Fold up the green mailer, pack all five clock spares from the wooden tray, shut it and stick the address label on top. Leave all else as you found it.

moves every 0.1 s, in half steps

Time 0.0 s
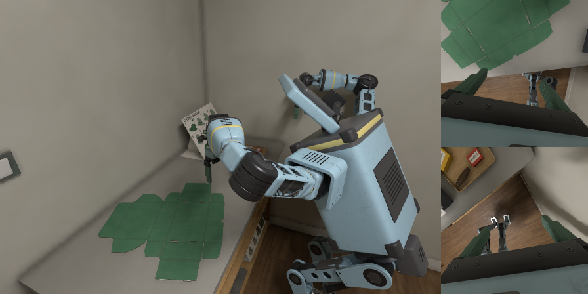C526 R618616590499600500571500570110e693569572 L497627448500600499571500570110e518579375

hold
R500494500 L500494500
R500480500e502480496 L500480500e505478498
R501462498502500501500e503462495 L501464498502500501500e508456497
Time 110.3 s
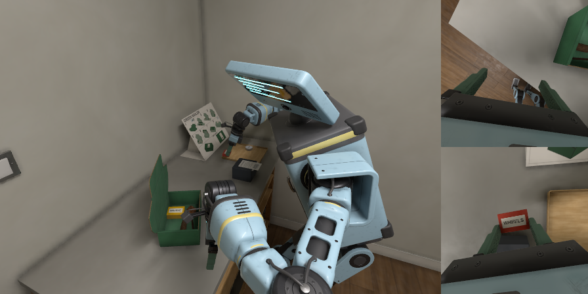C526 R505656553467594508522500597059e589596589 L489650379484599500499500600110e529601309

R424500427500494500500
R423500424499494502500e382522487
R423500424499494502500
R422500426500492500500
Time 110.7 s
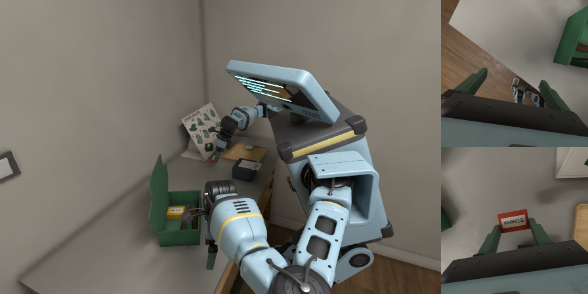C526 R488656537466594506518500598059e562602587 L489649379484599500499500600110e529600309

R425502425500492500500
R423500424499494502500
R425500425501496503500e403508448
R428500422502494501500
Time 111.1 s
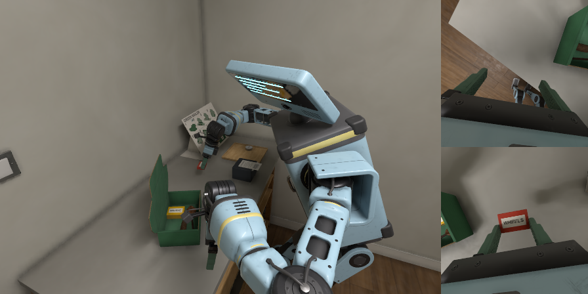C526 R471656520466594505514500599059e540605577 L489650379484599500499500600110e529600309

R432500418500494500500
R440502410499494502500
R452502405499494502500
R462502401500494500500e434504428
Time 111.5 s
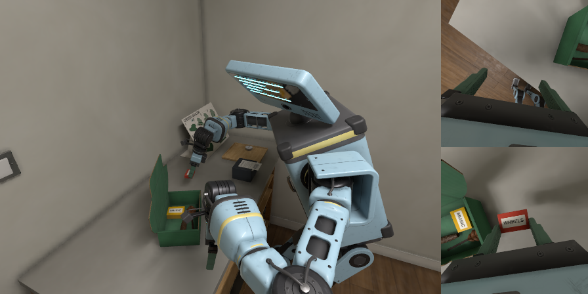C526 R458657500466594503509500600059e522608561 L489650379484599500499500600110e529600309

R472502399500494500500e439498423
R477502397e446502422
R480502396499496502500e452504418
R480504396499494502500e456504414
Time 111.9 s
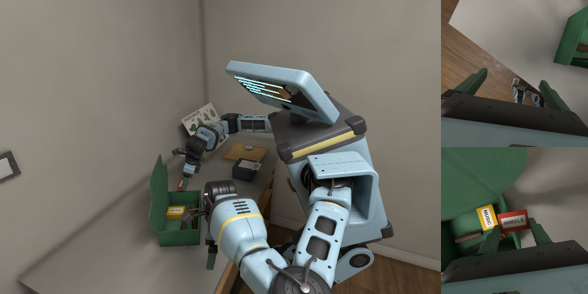C526 R453657477466594502506499600059e509608543 L489650379484599500499500600110e529600309

R480502396499494502500e463502410
R481502394500494500500e467502405
R481502394e474502404
R480504396499496502500e478500399
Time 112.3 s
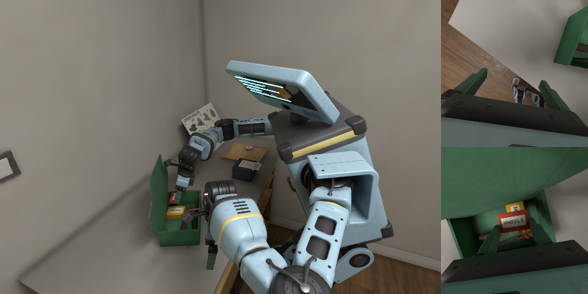C526 R449658454466594501502499600059e502609522 L489650379484599500499500600110e529601309

R480500396499494502500e486496398
R481502403e493496402
R488502439499496502500
R496500480499498502500
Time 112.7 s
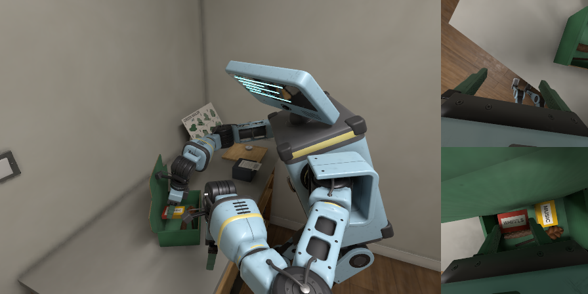C526 R445658435466594500498499600059e500608503 L489650379484599500499500600110e529601309

R499498502
hold
hold
hold
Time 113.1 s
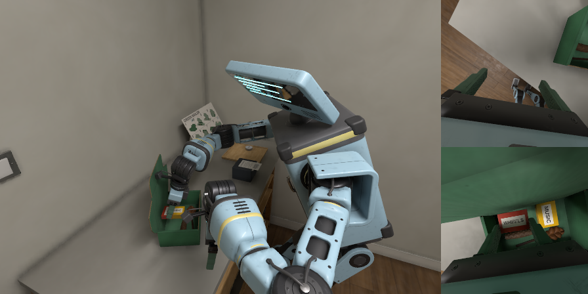C526 R445658435465594500498500600059e500608503 L489650379484599500499500600110e529601309

R500536500
R499572502
R502582501
R500570500500500500500
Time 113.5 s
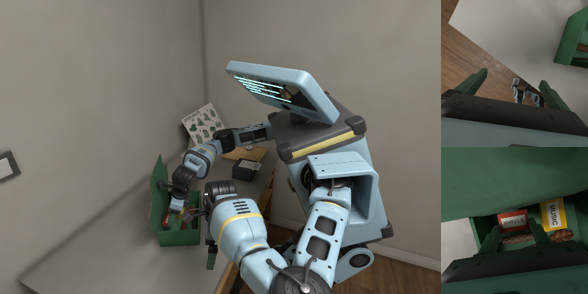C526 R445670435466594500498500600059e502614502 L489650379484599500499500600110e529601309

R502558501
R500542500
R500528500e503508495
R502520501500500500510
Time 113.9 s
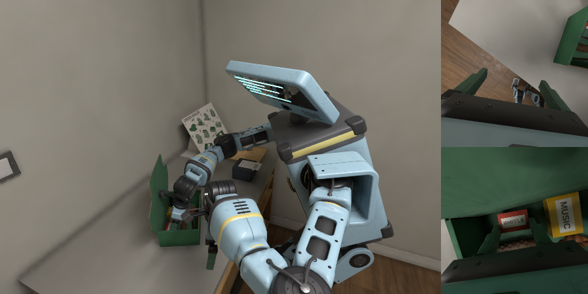C526 R445680435466594500499499600059e503619501 L489650379484599500499500600110e529600309

R500510500
hold
hold
hold
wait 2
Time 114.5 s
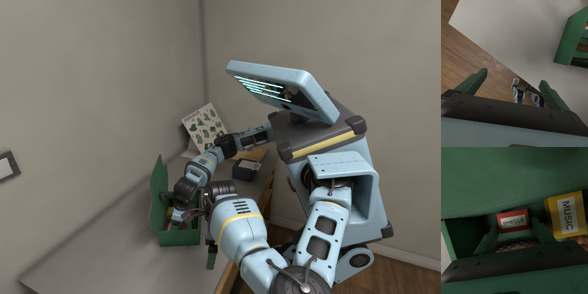C526 R445682435466594500498500600069e503620501 L489650379484599500499500600110e529600309

R502454501
R504406502
R505392509e488444525
R509406524e490448535
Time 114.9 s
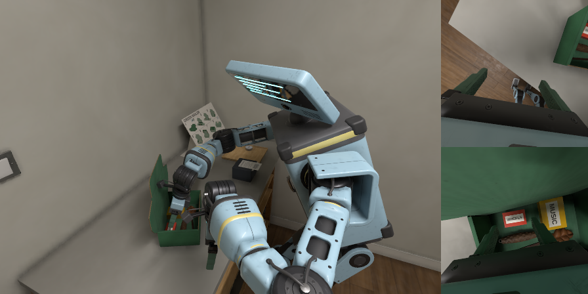C526 R446666436465594500498500600069e501612504 L489650379484599500499500600110e529600309

R512440559501500498500e496470565
R516480593500500496500e507492594
R519498610e515502606
R519500610e523502603
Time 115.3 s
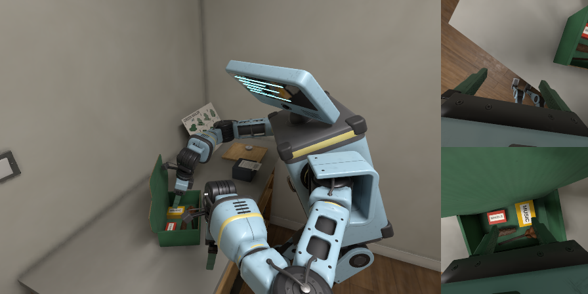C526 R449658453467594500498500600069e502608523 L489650379484599500499500600110e529600309

R520502609500500496500e530502598
R519500606e534498593
R518504608502500496500e540500589
R519502610e546498585
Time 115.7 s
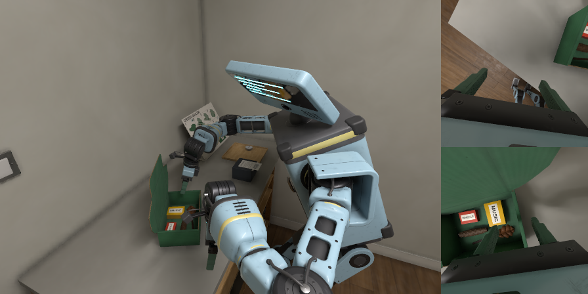C526 R453658477469595500498500600069e510608544 L489650379484599500499500600110e529601309

R521498607499500497500e552492584
R524502606500500496500
R529500604
R537500601501500498500
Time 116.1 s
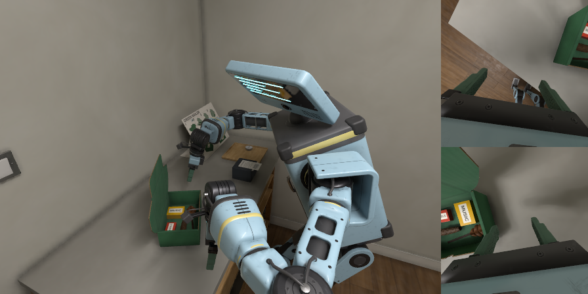C526 R458658501470595500498500600069e522607562 L489650379484599500499500600110e529600309

R547500599500502496500
R554500593
R560500590501500498500e586484562
R566500586
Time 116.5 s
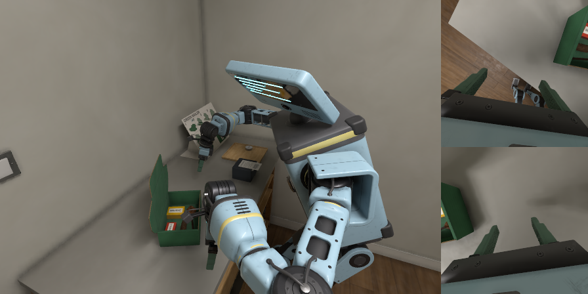C526 R470658522472596500499500600069e540606577 L489650379484599500499500600110e529601309

R570498588501500498500
R570498586500500496500
R569500585
R569500585
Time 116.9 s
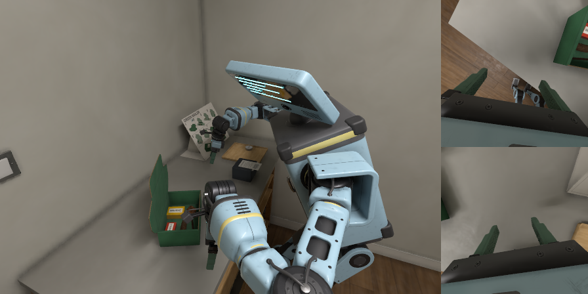C526 R485658541473596500498500600069e562602587 L489650379484599500499500600110e529601309

R569500585501500498500
R569500585
R569498585500500496500
R569498585
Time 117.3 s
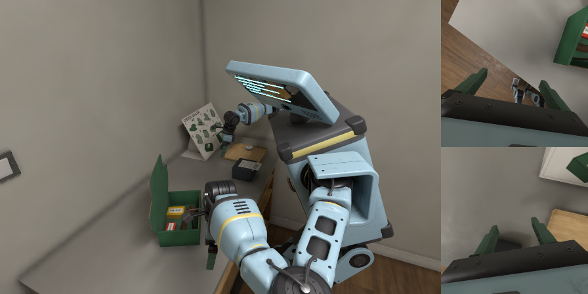C526 R500658560475597500498500600069e585597589 L489650379484599500499500600110e529601309

R569500585
R569500585e588484486
R569500585501500498500e581486483
R569498585502500496500
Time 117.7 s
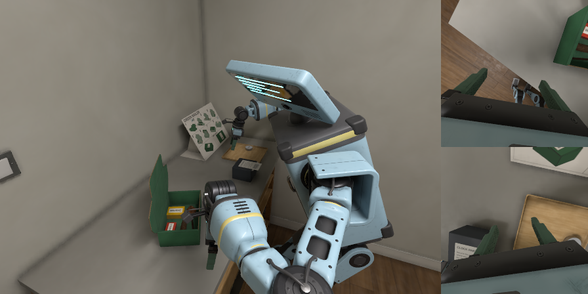C526 R513658576475597500498500600069e605592586 L489649379484599500499500600110e529600309

R570500586
R570500586499502497500
R570500586e550492479
R569498585501500498500e540498481
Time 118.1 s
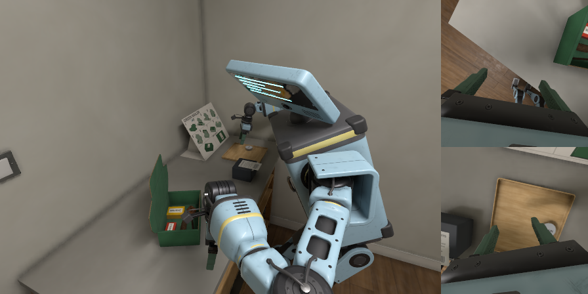C526 R531658598477597500499500600069e617589582 L489650379484599500499500600110e529600309

R569498585502500496500e532498484
R568506582e520500490
R554532565501500498500
R538556546
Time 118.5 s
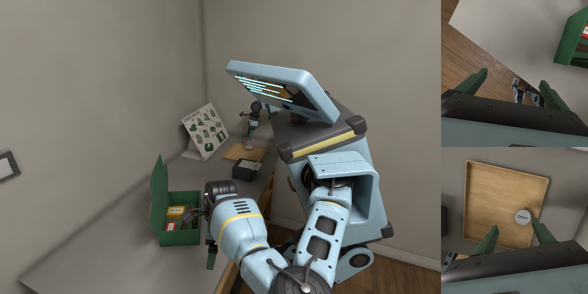C526 R545661615479598500499500600069e622589579 L489649379484599500499500600110e529600309

R519542525
R506514507
hold
hold
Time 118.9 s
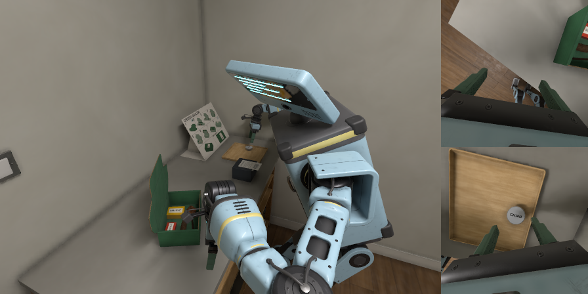C526 R547666618479598500498500600069e622590580 L489650379484599500499500600110e529600309

R497534505
R496566509
R495564506
R499546502
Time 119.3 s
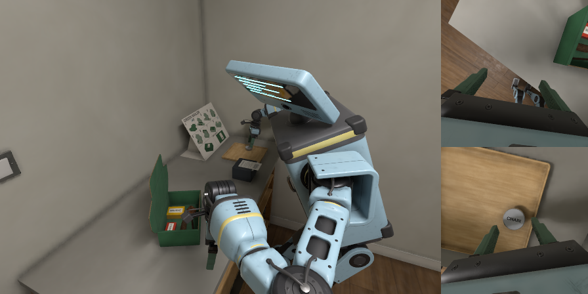C526 R546676619479598500499500600069e618591582 L489650379484599500499500600110e529600309

R502530501
R502520501
hold
R501508498500500500470
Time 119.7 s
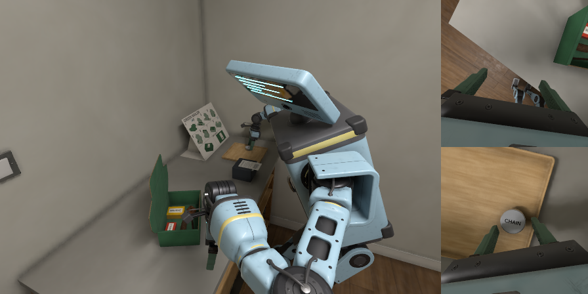C526 R546681620479598501499499600069e616592582 L489650379484599500499500600110e529600309

hold
R501506498
hold
hold
hold
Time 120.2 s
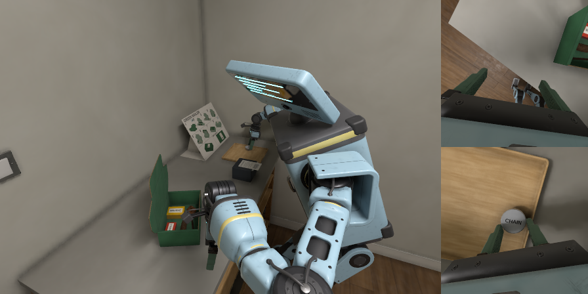C526 R546681620479598502499498600050e616592582 L489650379484599500499500600110e529600309

R499460497e514500493
R497414496e526494488
R494392493498500499500e526486486
R488400483e518486491
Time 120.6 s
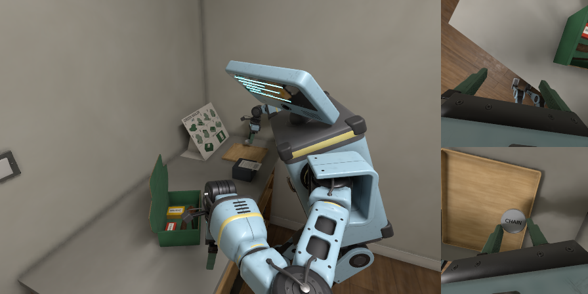C526 R546666619479598500499499600050e621590580 L489650379484599500499500600110e529601309

R465432457
R443468432
R434492419
R433498416
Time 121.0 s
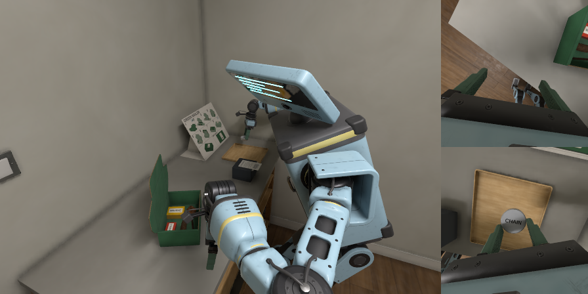C526 R536656606480598500499499600050e619588581 L489650379484599500499500600110e529600309

R431500415e458510518
R431500417e453516520
R431500415e446518521
R431500415
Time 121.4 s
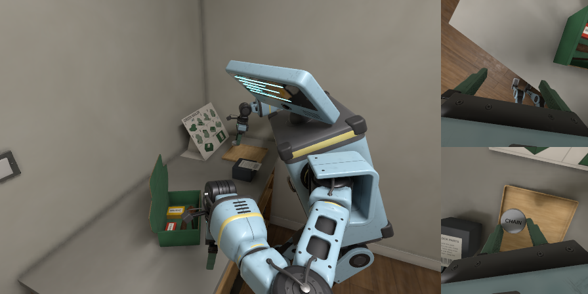C526 R521656587480598500499499600050e608591585 L489649379484599500499500600110e529600309

R433502416
R433500416
R433500416
R433500416
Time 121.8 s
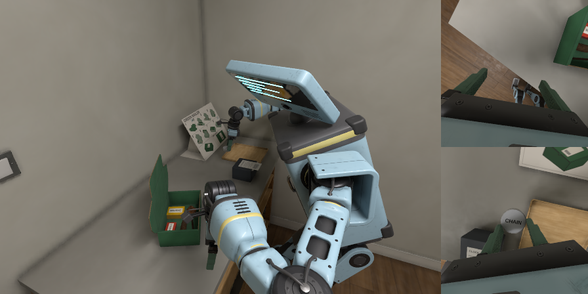C526 R506656568480598500499500600050e591595589 L489650379484599500499500600110e529600309

R433500416
R431500415499500502500
R431502415
R433500416
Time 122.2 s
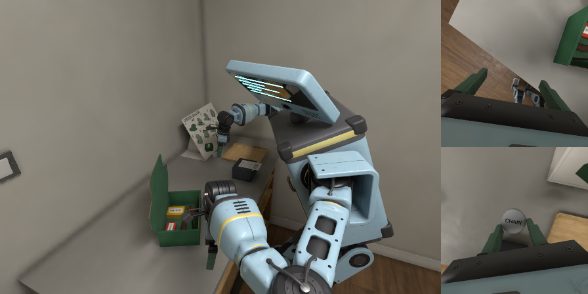C526 R491656550479598500499500600050e570601588 L489650379484599500499500600110e529600309

R433500416e397516474
R435500417
R433498416
R433500416
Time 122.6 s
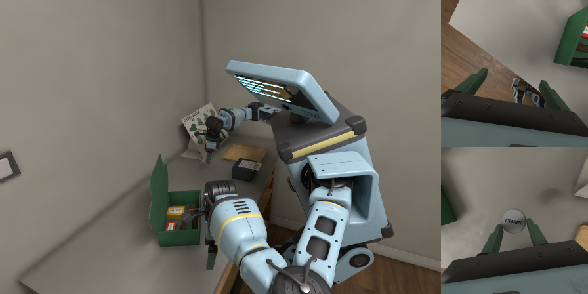C526 R477656531479598500499500600050e547604581 L489650379484599500499500600110e529600309

R434500414
R437500413
R440502410e418502435
R446502407
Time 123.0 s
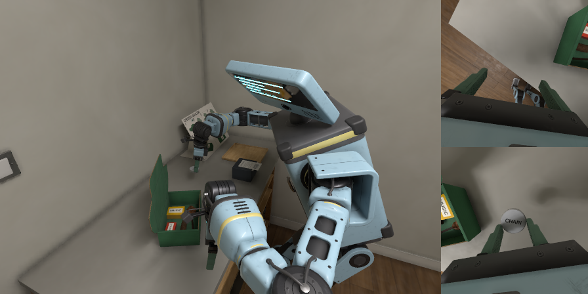C526 R463657511480598500499500600050e527607567 L489650379484599500499500600110e529601309

R454500404
R462502401
R468504399
R471504396e448500416
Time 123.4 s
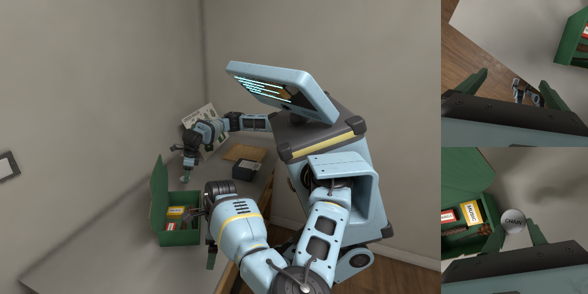C526 R454657489480598500499500600050e513608550 L489650379484599500499500600110e529601309

R474504395e453496412
R473502397e459498408
R474506395e465502404
R477504403e472500408
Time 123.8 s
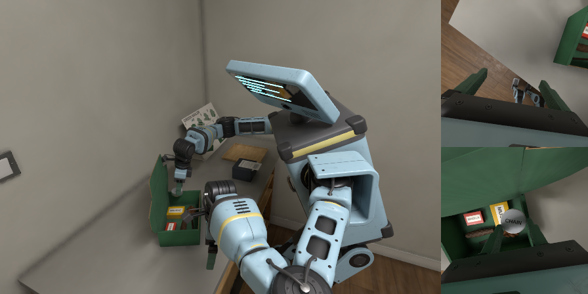C526 R448658466480598500499500600050e504608529 L489650379484599500499500600110e529600309

R487502443
R495498482
hold
hold
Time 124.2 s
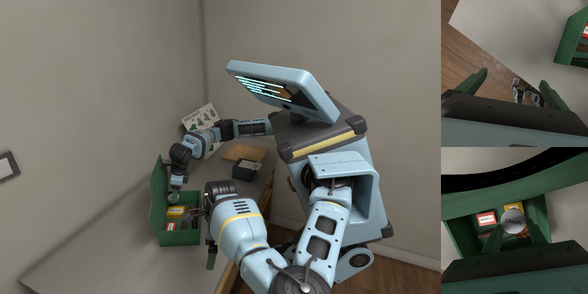C526 R446658459479598500499500600050e502608522 L489650379484599500499500600110e529600309

hold
hold
R500540500
R500576500
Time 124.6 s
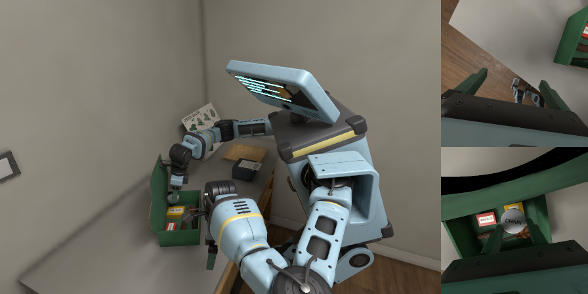C526 R446661458479598500499500600050e502610522 L489649379484599500499500600110e529600309

R502578501
R500554500
R500536500
R502524501500500500510
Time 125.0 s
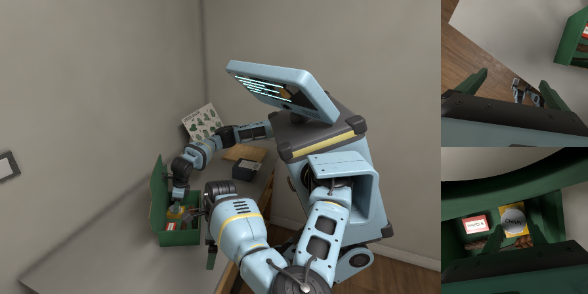C526 R446674458479598500499500600050e504616521 L489649379484599500499500600110e529600309

R502518501
R502518501501500498500
hold
R500498500
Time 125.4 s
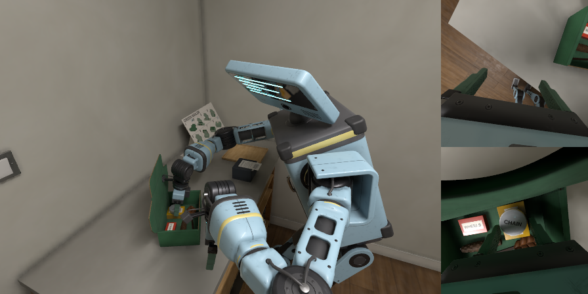C526 R446677459479598500499500600060e504618520 L489650379484599500499500600110e529600309

hold
hold
hold
R504456500e495472511
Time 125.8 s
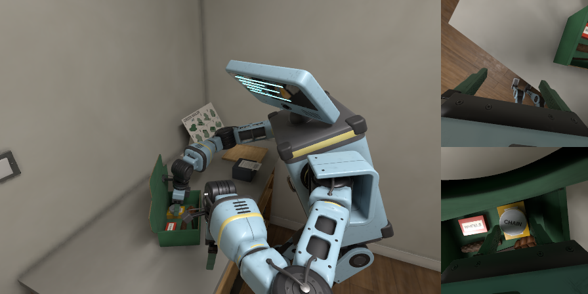C526 R446677459479598500499500600060e504618520 L489650379484599500499500600110e529600309

R509412500500500500503e491450515
R508394502500500496500
R504398502500500491500
R496398503501500487500
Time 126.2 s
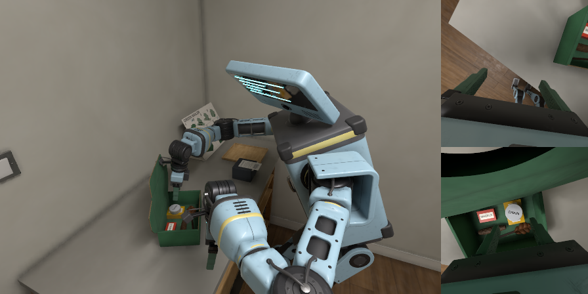C526 R448653459483599500498500600063e502607522 L489650379484599500499500600110e529600309

R492398503501500483500
R489398504500500480500
R488404503500500480500e494440455
R471430502500500487500e496446447
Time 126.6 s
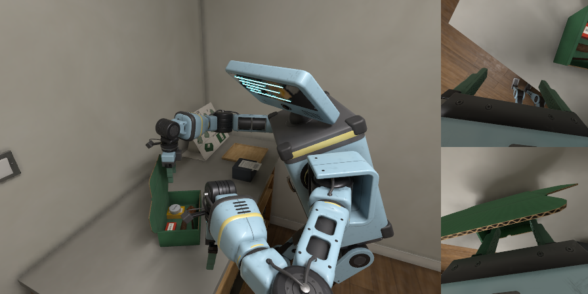C526 R445631460497600500498500600063e500594514 L489649379484599500499500600110e529600309

R453462500501500494500
R449484501501500494500
R460504501
R473524501
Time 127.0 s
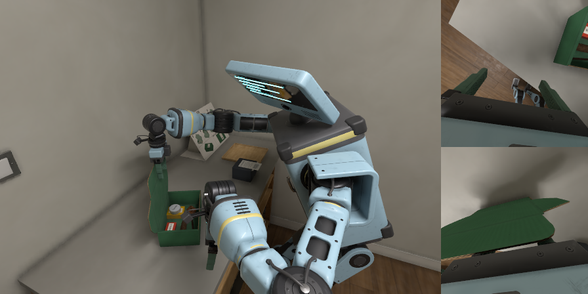C526 R436629459501600500498500600063e500588500 L489650379484599500499500600110e529600309

R488526501
R504520502
R520514500
R530514501
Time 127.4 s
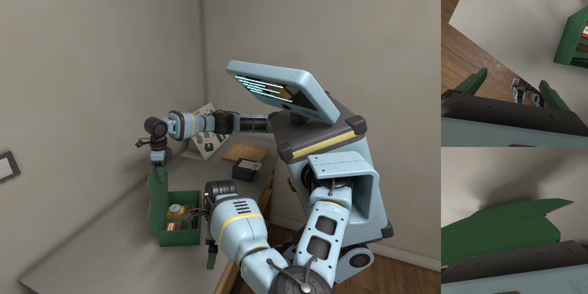C526 R437632460500600500498500600063e500591502 L489649379484599500499500600110e529600309

R538518500
R544524501
R548532500
R548544500e504528544
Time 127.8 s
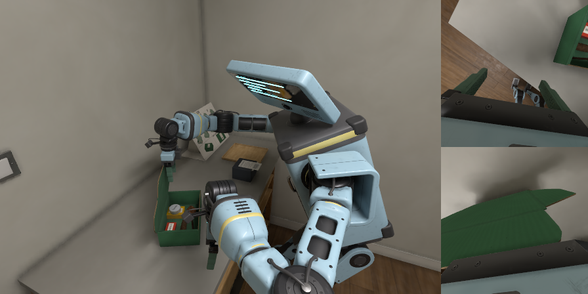C526 R447633460498600499499501600063e500594513 L489649379484599500499500600110e529600309

R548562500e506534540
R546580501
R538588500
R527572499
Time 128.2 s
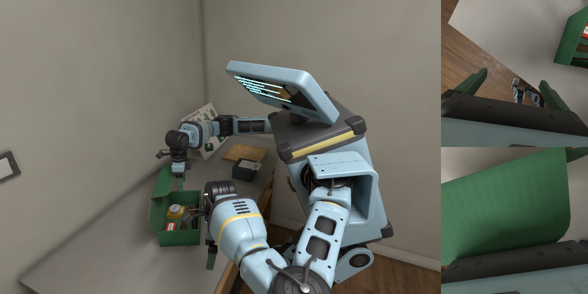C526 R456647460499600500498500600063e501602522 L488650379484599500499500600110e529601309

R513558500
R501536503 L494494504500502500460
R504484515 L464474521501514503460
R511436529 L436456538503526508460
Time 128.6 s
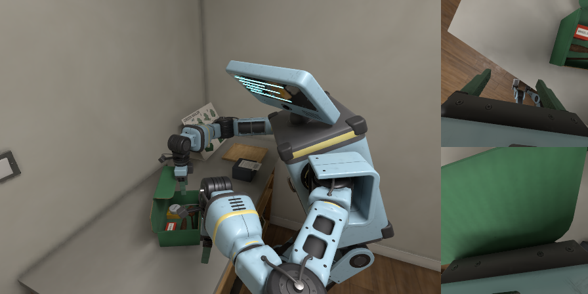C526 R457648462500600500498500600063e502605523 L483646382482598502506499600089e527600310

R511412538500498500500e505452536 L427446548502530510467
R509414542498492504500e508452539 L427446548503530508500
R500436547496482509500 L425448547505530509500
R491458549494474513500 L422454545504532511500
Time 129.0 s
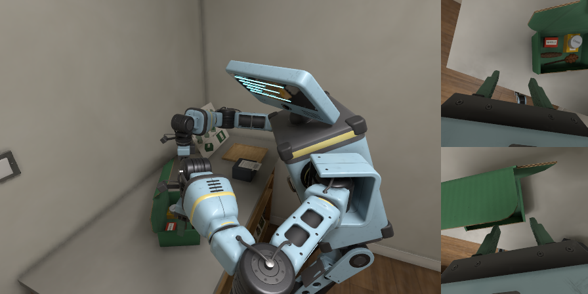C526 R458632472494600498488502599063e504597533 L467634392477597509529498596063e515597319

R486474549496470514500 L421464547504532511500
R483480545495470515500 L421472547504532511500e459490545
R482484543493470515500 L420482544504532511500e465490543
R481484542493470515500 L421490543503532512500
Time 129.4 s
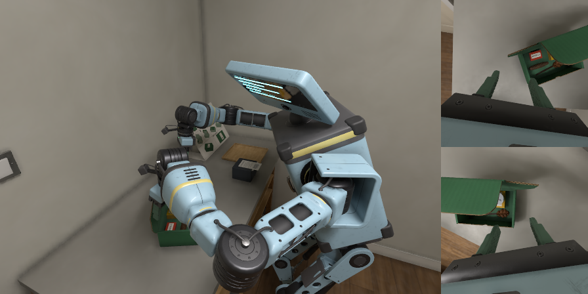C526 R454627482484598491465503594063e508596543 L449629402474595518552498585063e506596329

R474486537493470515500 L421498543503532512500
R467494529493470515500 L428506537502530510500
R452496517495470515500 L455506521502516505500
R439500507495470515500 L487502505501504503500
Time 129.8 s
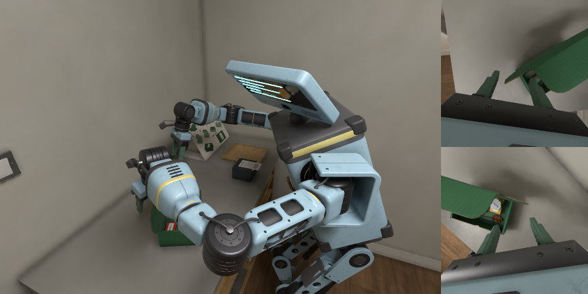C526 R447626487478596483447502585063e511597548 L437629409473593524566500575063e500597338

R425506491493470515500
R423510484493474515500
R452508489498486510500 L498502499
R484502497500496504500
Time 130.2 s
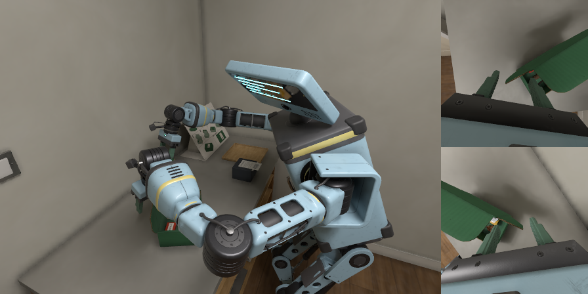C526 R433627485473593475432500573063e508599542 L437629408472593524566500575063e500597338

hold
hold
R487506494500496500500 L500504500500496500500
R476518489500494500500 L497514501500494500500
